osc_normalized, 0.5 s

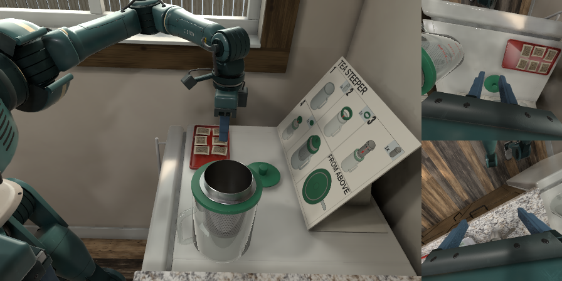R 370 -190 250, 0 0 -100, 0 100 0, 110. L 447 341 173, 0 -2 -100, -20 98 -2, 32. Base. Camera 570 -236 592, -21 77 -61, 96 29 4

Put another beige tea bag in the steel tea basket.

[0.000, 0.000, 0.000, 0.000, 0.000, 0.000, -1.00, -0.166, 0.565, -0.475, -0.003, 0.005, -0.057, 0.43, 0.000, 0.000, 0.000]
